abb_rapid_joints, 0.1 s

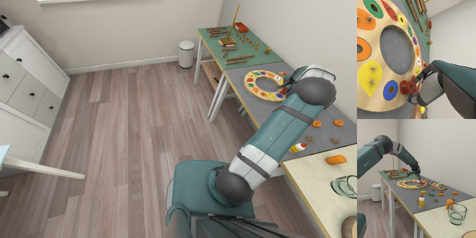R joints 38 49 67 18 -42, 649 -479 52, -4 -48 -88, 99 -10 1, 21, tips 14 22 124, 16 70 125, 6 45 62. Torso joints 470. Base. Camera 9 178 628, 53 4 -85, 7 -100 0
MoveAbsJ [38.2,49.3,67.2,17.6,-41.9], vmax, fine, tool0;
g_MoveTo 20.7;
Set_thumb [14.2,21.6,124.3];
Set_index [15.9,69.6,125.5];
Set_middle [6.3,44.8,62.5];
Set_torso [470.4];
Set_base [0.0,0.0,0.0];

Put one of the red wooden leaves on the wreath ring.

MoveAbsJ [38.2,49.1,68.3,16.1,-42.2], vmax, fine, tool0;
g_MoveTo 5.9;
Set_thumb [15.3,32.3,122.3];
Set_index [17.0,60.4,123.4];
Set_middle [6.3,44.7,62.6];
Set_base [-0.1,0.0,0.0];
